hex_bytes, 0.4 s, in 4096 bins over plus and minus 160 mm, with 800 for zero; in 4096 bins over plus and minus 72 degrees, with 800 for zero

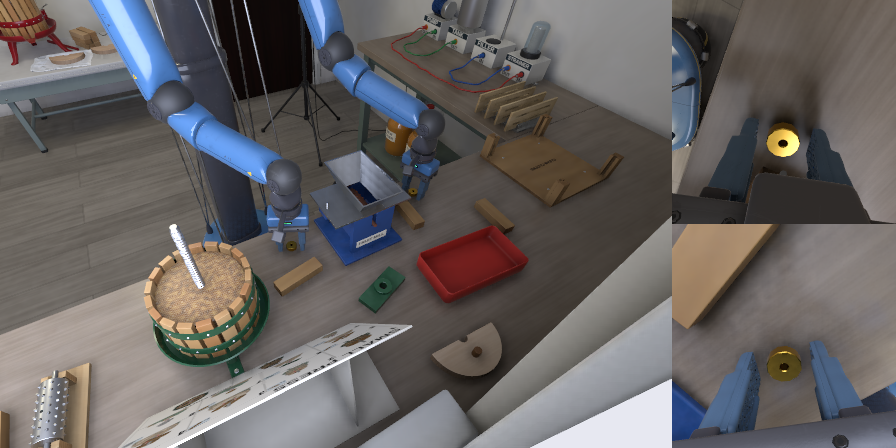R -100 699 571, 0 100 0, -100 0 -6, 44. L 245 699 783, 0 100 0, 71 0 -70, 44. Base. Camera 718, 2 74 68, 100 -2 0

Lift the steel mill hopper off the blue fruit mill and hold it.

7AA82059183684A9817EC7337D84F17757C19108F3800800800
